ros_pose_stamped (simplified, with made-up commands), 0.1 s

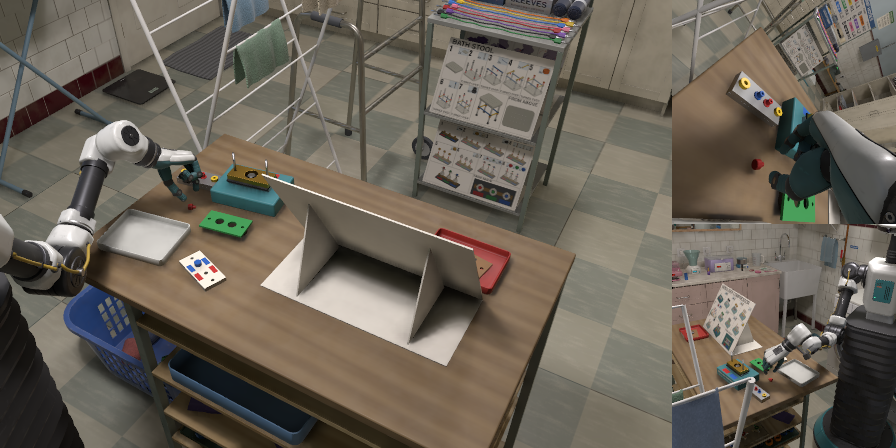R 566 -324 55, -12 -31 -94, 87 -49 5, 14, tips 15 26 125, 15 67 125, 6 43 74, -10 40 66, -21 39 60. Base. Camera -612 -786 993, 76 7 -65, 9 -100 -1
pose: {position: {x: 0.5663, y: -0.3243, z: 0.0554}, orientation: {x: 0.852, y: 0.495, z: -0.132, w: 0.103}}
gripper: {position: 0.0140}
thumb: {thumb_x: 0.0148, thumb_y: 0.0264, thumb_z: 0.1247}
index: {index_x: 0.0150, index_y: 0.0675, index_z: 0.1253}
middle: {middle_x: 0.0061, middle_y: 0.0434, middle_z: 0.0737}
ring: {ring_x: -0.0096, ring_y: 0.0402, ring_z: 0.0657}
little: {little_x: -0.0210, little_y: 0.0393, little_z: 0.0597}
base: {forward: 0.0000, left: 0.0000, turn_left: 0.000}

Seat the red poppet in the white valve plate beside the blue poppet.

pose: {position: {x: 0.5658, y: -0.3239, z: 0.0533}, orientation: {x: 0.808, y: 0.550, z: -0.158, w: 0.137}}
gripper: {position: 0.0138}
thumb: {thumb_x: 0.0148, thumb_y: 0.0265, thumb_z: 0.1247}
index: {index_x: 0.0148, index_y: 0.0672, index_z: 0.1251}
middle: {middle_x: 0.0060, middle_y: 0.0431, middle_z: 0.0734}
little: {little_x: -0.0208, little_y: 0.0395, little_z: 0.0601}
